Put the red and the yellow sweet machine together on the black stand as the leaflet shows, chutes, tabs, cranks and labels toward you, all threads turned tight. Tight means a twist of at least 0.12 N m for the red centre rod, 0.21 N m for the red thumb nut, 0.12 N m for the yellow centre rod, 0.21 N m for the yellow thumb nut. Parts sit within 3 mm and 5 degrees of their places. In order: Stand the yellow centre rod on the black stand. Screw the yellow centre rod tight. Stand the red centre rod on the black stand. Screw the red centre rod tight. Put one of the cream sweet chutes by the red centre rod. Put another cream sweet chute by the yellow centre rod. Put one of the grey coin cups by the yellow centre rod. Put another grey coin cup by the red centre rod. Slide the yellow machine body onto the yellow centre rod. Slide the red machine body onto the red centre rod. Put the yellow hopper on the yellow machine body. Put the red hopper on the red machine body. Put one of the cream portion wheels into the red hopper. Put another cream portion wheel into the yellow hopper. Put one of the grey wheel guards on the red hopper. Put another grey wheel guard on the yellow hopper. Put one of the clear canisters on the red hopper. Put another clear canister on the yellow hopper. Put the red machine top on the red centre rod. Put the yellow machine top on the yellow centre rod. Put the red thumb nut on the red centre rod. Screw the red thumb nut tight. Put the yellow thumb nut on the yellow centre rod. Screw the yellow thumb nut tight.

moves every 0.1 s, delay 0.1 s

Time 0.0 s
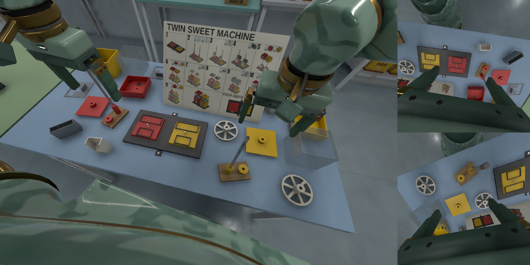C559 R541573300499600500405499531110e608521270 L440560316500600500405500531110e376522287 E519558

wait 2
L501499501501500500500
L502500504502499499500
L504500507503498498500
R500499499 L506499510505498497500
L507499513507498496500
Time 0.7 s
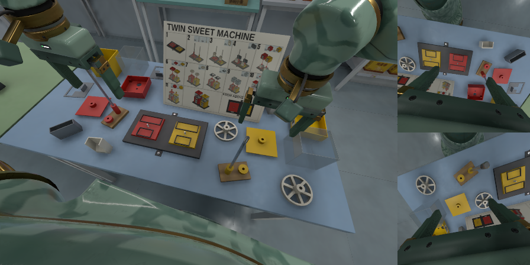C559 R541573300499600500405499531110e608521270 L441560319502600504404501529110e376522287 E519558

L508498516508497495500
L510497519510497494500
L512496523512497494500e500498500
L513493526514498493500e501495499
L515490530516499492500
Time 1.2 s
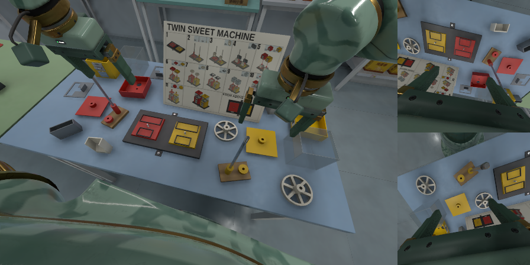C559 R542573300499600500405499531110e608521270 L446559329511597522403505524110e376522288 E519558

L516486533518500491500
L517483535520501490500
L518478536522502490500e500498499
L519472537524504490500
L521465536527506491500
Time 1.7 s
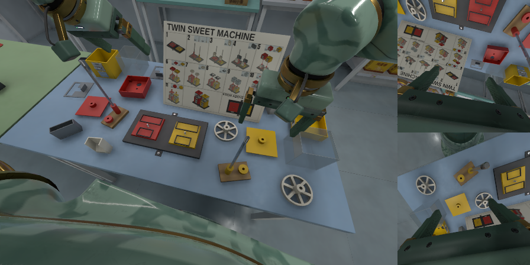C559 R542573300499600500405499531110e608521270 L456548350528577557405512530110e377520289 E519558

L522461533528509492500
L524456528530511493500e500498500
L525452521532513494500e500497499
L527449513533516496500
L529450505534518498500
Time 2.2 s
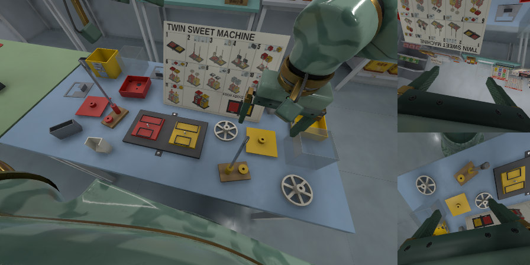C559 R541573300499600500405499531110e608521270 L468527364547539579414501550110e378519290 E519558

L530452496535520500500e500501501
L531456485536522503500e500499500
L531462475536523506500e501499501
L530472467535523509500e501499501
L529483461534524512500
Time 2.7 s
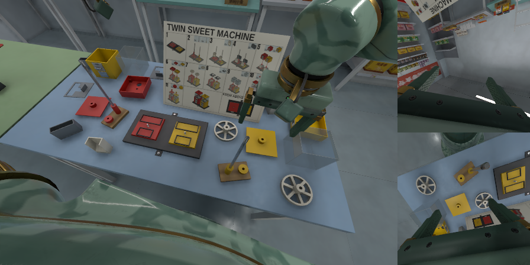C559 R542573300499600500405499531110e608521270 L484504359575494566439456566110e379518291 E519558

L527495457533525515500
L525506454533526518500
L522516453532527521500e504494504
L517525455531527523500e506493506
L510534460528527526500e508490507
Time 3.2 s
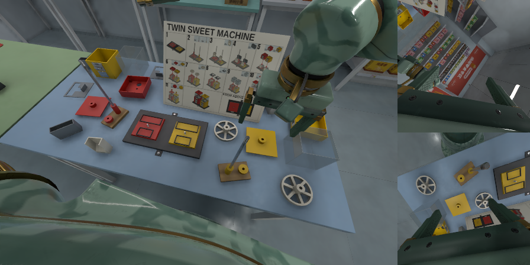C559 R542573300499600500405499531110e608521270 L499506335598498520491409540110e380516292 E519558

L501540467526526527500e508489506
L492545475524523528500e508489505
L484546483521521529500e508489505
L478544490518519530500e509489506
L472541497516516530500e510489506
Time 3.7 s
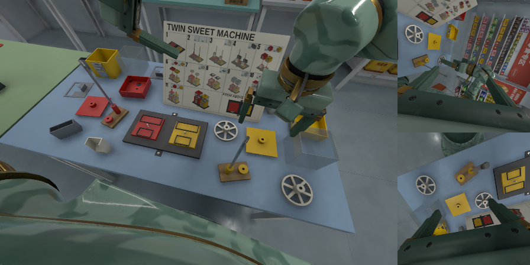C559 R542573300499600500405499531110e608521270 L496529321587548488546412489110e384511295 E519558

L469536504515514529500e509489505
L466530508513511528500e509489504
L465524509511509527500e509490504
L465517511509507525500e509490504
L467512512507505523500e508491504
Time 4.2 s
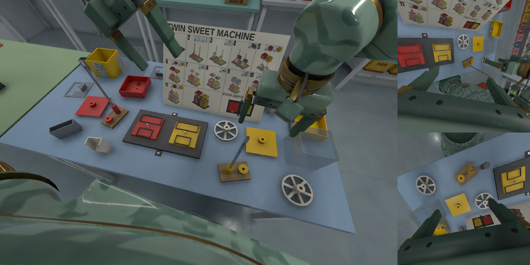C559 R541573300499600500405499531110e608521270 L479546324549587489577451458110e388506297 E519558

L469508511506503522500e508492504
L472505511506502520500e507493503
L475502509505501517500e506492501
L479500507504500514500e505494501
L482498506503499512500e505495502
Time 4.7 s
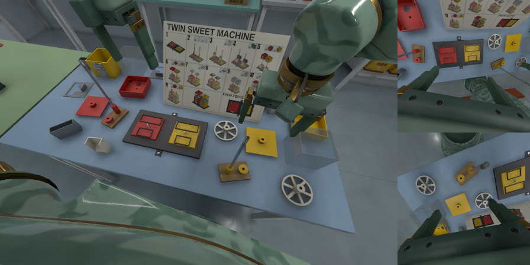C559 R541573300499600500405499531110e608521270 L464550330515599497586485452110e392503299 E519558

L485498505502499510500e504495501
L489498504502499508500e503496501
L493498502501499505500e503498501
L496498501501500503500e502499501
L498499500
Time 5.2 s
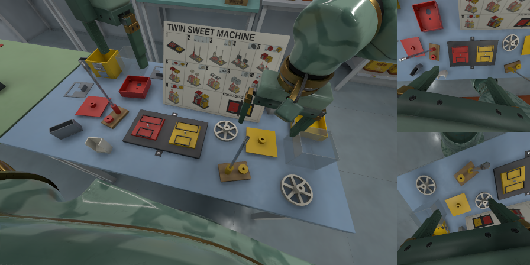C559 R541573300499600500405499531110e608521270 L458549333501600500588499453110e393501299 E519558

hold
hold
hold
E499500
E486497
E462491
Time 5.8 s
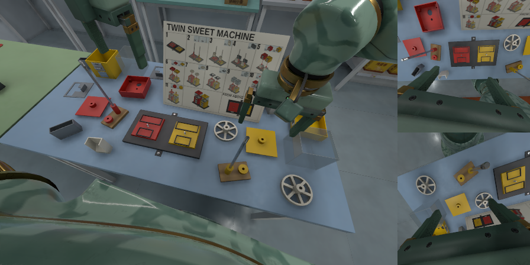C559 R541573300499600500405499531110e608521270 L457549332500600500588500453110e393501299 E519558

E437485
E429483
E443486
hold
hold
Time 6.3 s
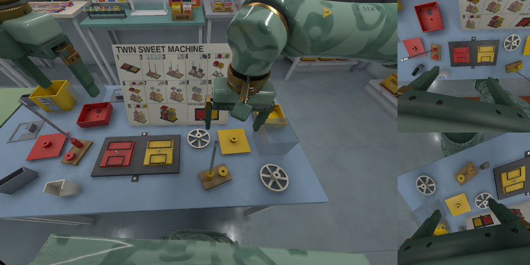C554 R519574308499600500400499501110e592523300 L429550313500600501598500482110e378502262 E501554

hold
hold
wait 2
R501498499 L502500499500499500494
R505490500500502500500 L511499496500496500500
R513481501500506500500 L522499493500493500482e506501512
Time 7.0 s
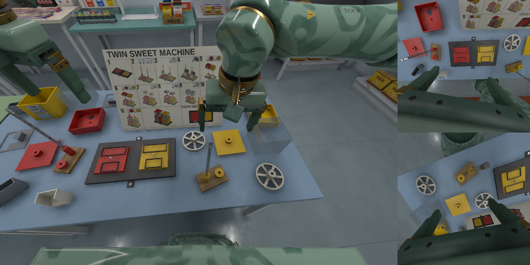C554 R518574308499600500400499499110e591523301 L428550312500600501599500484110e378502260 E500554

R529475502500513500500 L536499490500489500500
R543475502500519500500 L547499487500485500487
R553478502500523500500 L554498485500483500500
R557480502499525500500 L557498484501483500486
R559481503499526499500 L558499484501482500500
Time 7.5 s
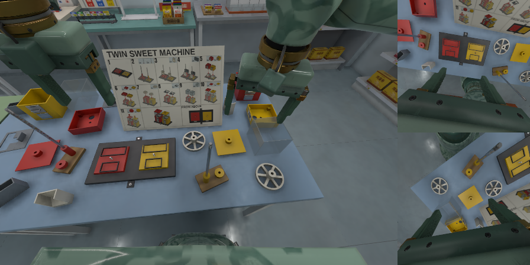C554 R536562309499600500403499526110e606517291 L449550306500600500600500507079e386499271 E500554

R559482503499526499500 L558499484500482499487
R555483503500524499500 L558499484500482499500e545486524
R550484503500522499500 L558499484501482499486
R539487502500517499500 L558498484501482499500
R526491501500512499500 L557500484500482499489
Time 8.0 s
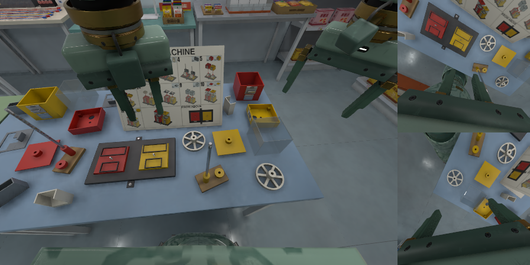C554 R566553311499600500425499566110e625516272 L481549298500600501592500540038e410491285 E500554

R514496501 L553505486501483499500
L546511488501486499500
R500500499500500500500 L529516492500491499500
L513517496500496499500
L504511499500498499500
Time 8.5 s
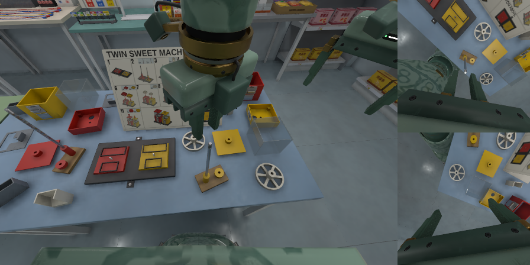C554 R573551311499600500433500574110e627516268 L506553291500600500578500563027e434490292 E500554

hold
hold
hold
L502509498500501499500
L503519498500501498500
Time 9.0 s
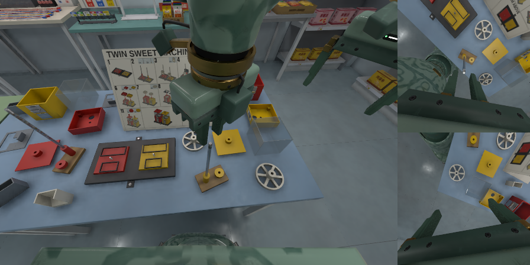C554 R573551311499600500433500574110e627517268 L508557291501600500577499564027e436491293 E500554

L503523498
L502524499
L501524499
L500523499
L500518499
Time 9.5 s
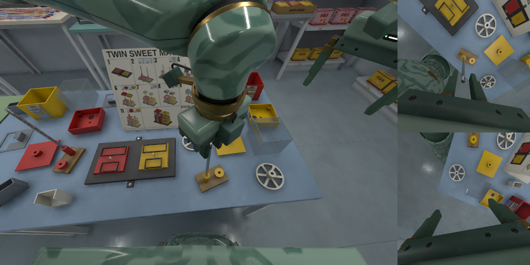C554 R573551311499600500433500574110e627516267 L509571290502600500577498564027e438499298 E500554

L500513499
L500506499
hold
hold
L500500500500500499473
hold
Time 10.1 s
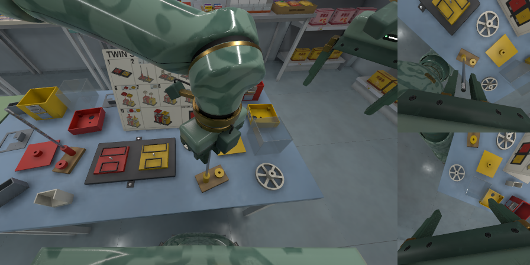C554 R573551311499600500433500574110e627517267 L509575290502600500577498564027e439501299 E500554

hold
hold
hold
hold
L500489500
L499477500501500500500
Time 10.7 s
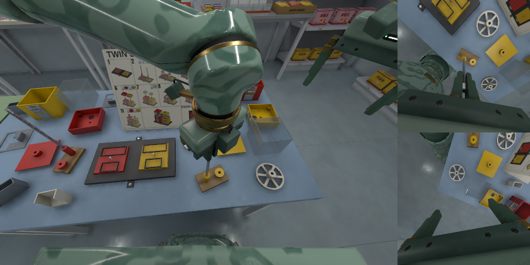C554 R573551311499600500433500574110e627517267 L509575290503600500577498564007e438501299 E500554

L499470499
L500468499
L500471500
L499477500
L499486499
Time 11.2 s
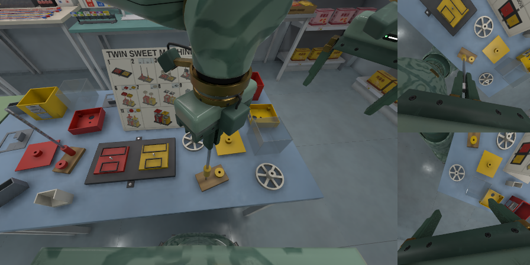C554 R573551311499600500433500574110e627517268 L509560290503600501577497564007e436494295 E500554

L500495499
hold
hold
B500500501
B499502509
B498506524
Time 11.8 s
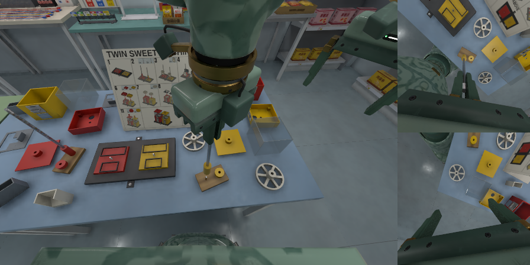C554 R573551311499600500433500574110e627517267 L509557290503600501577497564007e436492294 E500554

B497509541
B496512554
B496514562
B495514566
B495514565
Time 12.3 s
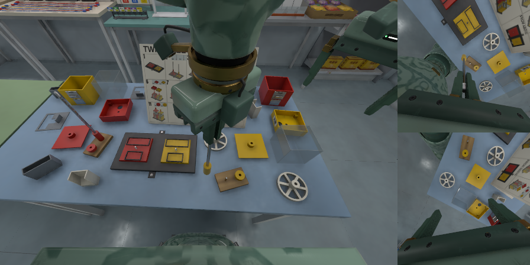C554 R573551311499600500433500574110e625516270 L509557290503600501577497564007e433492291 E500554

B496513558
B497511546
B498507531
B499503515
hold
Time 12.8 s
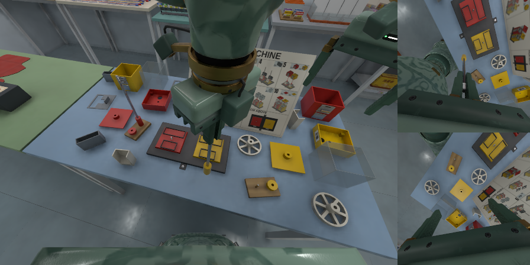C554 R573550311500600500433500574110e628516267 L509557290503600501577497564007e436492293 E500554

hold
hold
hold
L501499508500493500500
L503500517500485500500
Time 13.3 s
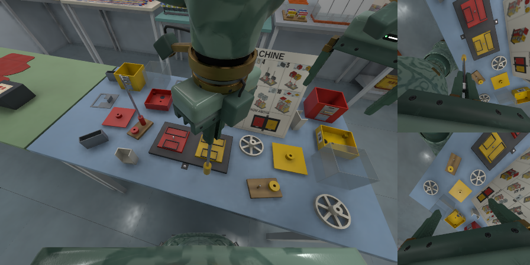C554 R573551311499600500433500574110e628516267 L509557290503600501577497564007e436492294 E500554

L505501527500477500500
L506501535501470500500
L507502541501465501500
L508504543500464501500
L507510540500467500500
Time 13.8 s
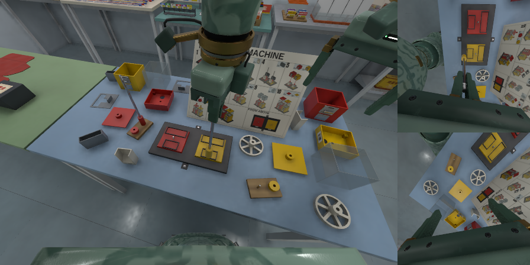C554 R573551311499600500433500574110e627517268 L511558306502600501540499592007e440494295 E500554

L506517533501472500500
L503520519501483500500
L501518506
L500510500
L500503499
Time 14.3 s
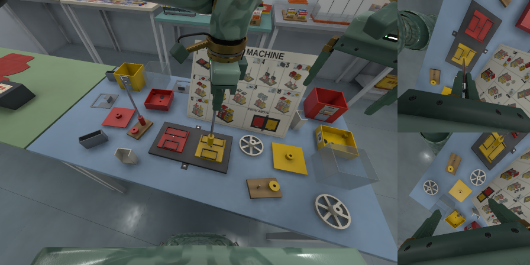C554 R573551311499600500433500574110e627516267 L514567320501600501500499600007e445501299 E500554

hold
hold
L500499499
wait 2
L499498499
hold
L500499499
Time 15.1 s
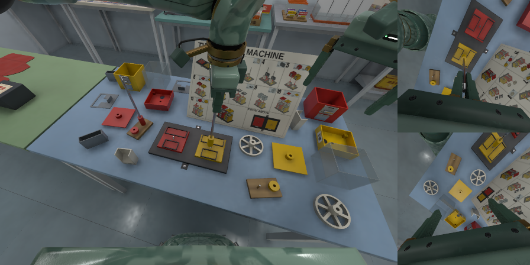C554 R573551311499600500433500574110e627517267 L514567320501600501500499600007e445501299 E500554

hold
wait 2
L501500499
L502500499
L503500500
L503501500
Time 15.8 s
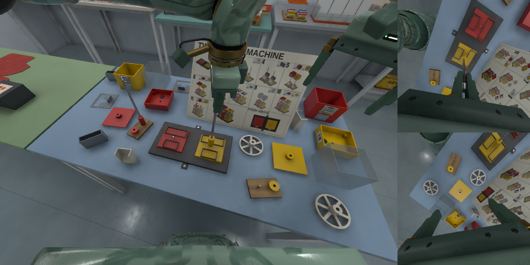C554 R573551311499600500433500574110e627516267 L514567320501600501500499600007e445501299 E500554

L501503500
L500504500
L499504499
L500504499
L500504499
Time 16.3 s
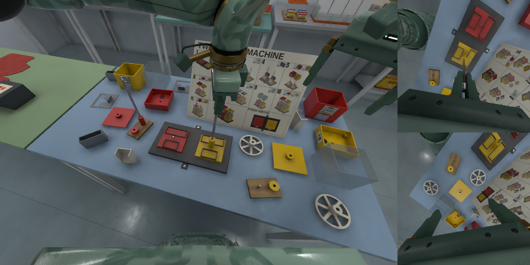C554 R573551311499600500433500574110e627516267 L515570320501600501500499600007e446503300 E500554

L500504499
L500504499
L500503499
hold
L501500498
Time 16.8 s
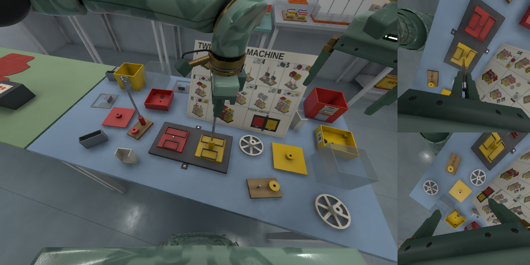C554 R573551311499600500433500574110e628516267 L515572320501600501500499600007e446504300 E500554

L501499499
hold
hold
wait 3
L501499498500517500500
L501499498500535500500
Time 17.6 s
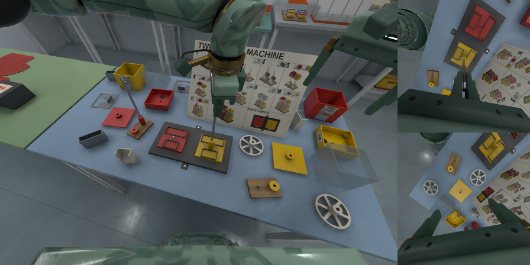C554 R573551311499600500433500574110e628516267 L514572321501600501503499600007e446504300 E500554

L501499498500547500500
L502499499499554500500
L502499499499558500500
L502499500499558500500
L502499500499558500500
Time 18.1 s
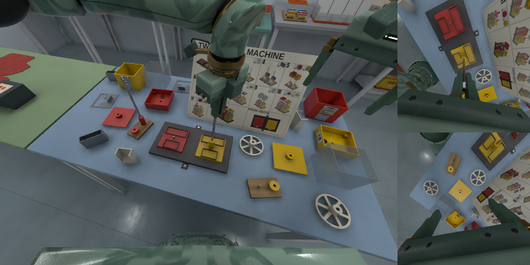C554 R573550311499600500433500574110e628517268 L514572320501600501583498556007e446504300 E500554

L503499501499559500500
L503499501499558501500
L504499501499558501500
L505499501499559501500
L505499501499559501500
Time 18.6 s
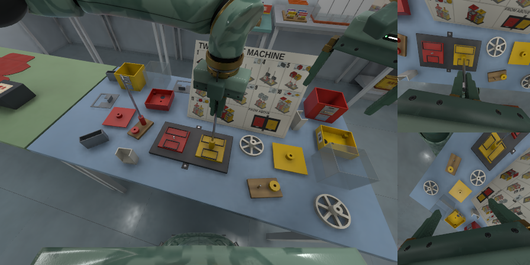C554 R573550311499600500433500574110e628517268 L514572320502600501588499453007e445504300 E500554

L506499501499559501500
L506499500500559501500
L507499500500558500500
L507499499500558500500
L507499499500559500500
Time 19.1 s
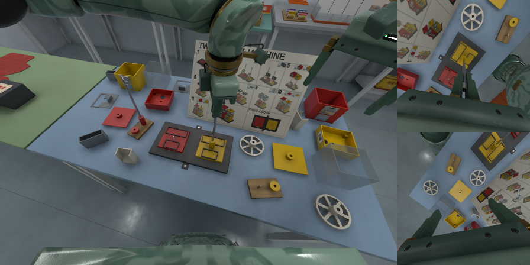C554 R573550311499600500433500574110e628516267 L514572321501600501500501400007e445504300 E500554

L507499498500559500500
L507499497499559500500
L507499497499559500500
L507499496499559500500
L506499496499558500500
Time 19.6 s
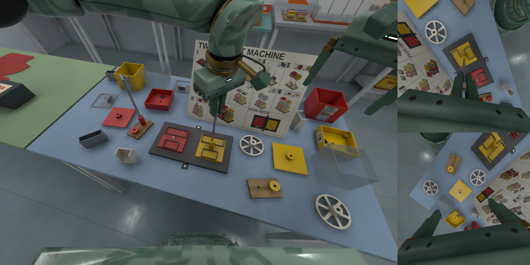C554 R573550311499600500433500574110e628516267 L514572321501600501411502454007e445504300 E500554

L506499495499558501500
L505499495499556501500
L505499495499547501500
L504499495499534501500
L503499495499519501500
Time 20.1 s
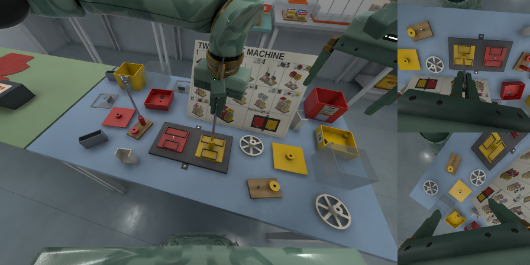C554 R573551311499600500433500574110e628516267 L514572321502600501412501547007e445504300 E500554

hold
hold
L501499499500500500500
hold
hold
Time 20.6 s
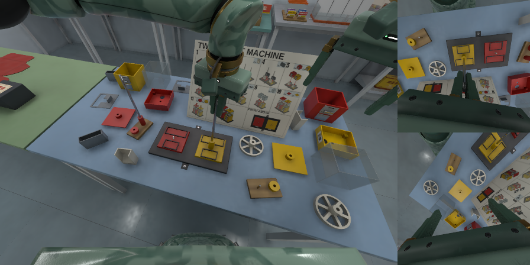C554 R573551311499600500433500574110e627516267 L514572321502600501417501556007e445504300 E500554

hold
L500499499
hold
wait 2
L500499499500497500510
L501499498500483501500
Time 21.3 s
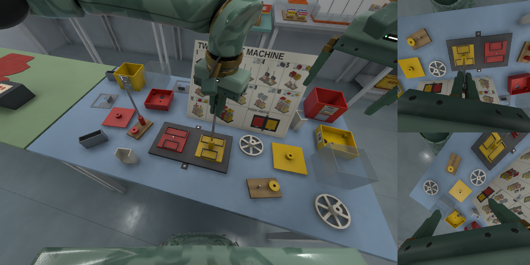C554 R573551311499600500433500574110e627517267 L514572321502600501417501555007e445504300 E500554

L502500496500467501500
L502500497500455501500
L500499498500447500500
L500499499501443500500
L500500500501443500500
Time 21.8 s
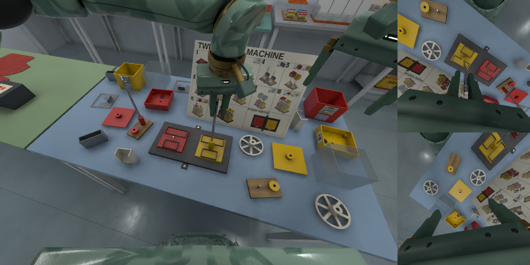C554 R573551311499600500433500574110e627516267 L515572320501600501402501482017e446504300 E500554

L500500500501443499500
L500499500501443499500
L500499499500443500500
L500500499500443500500
L500500499501443500500
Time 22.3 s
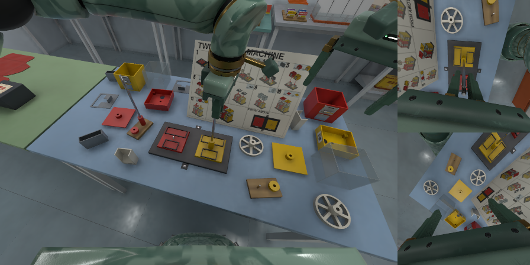C554 R573551311499600500433500574110e627517267 L515572320501600500469501405017e446505301 E500554

L500499499501443500500
L500499499501443500500
L500500499501442500500
L500500499501443500500
L499499500501443500500
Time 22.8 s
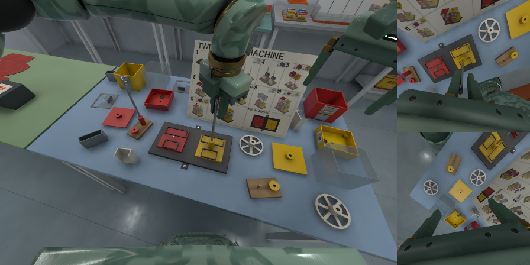C554 R573551311499600500433500574110e627516267 L515572320501600501570500429017e446505301 E500554

L499499499501443499500e500497499
L500499499501443499500
L500499499500443500500
L500500500500442500500
L500500500501443500500
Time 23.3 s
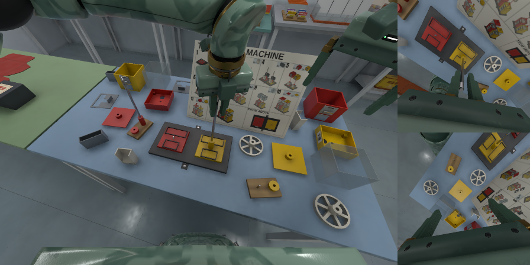C554 R573551311499600500433500574110e627517268 L515572320501600501596499528017e446505301 E500554

L500500499501443500500
L500499499500443500500
L500499500500445500500
L500500500501455500500
L500500499501470500483
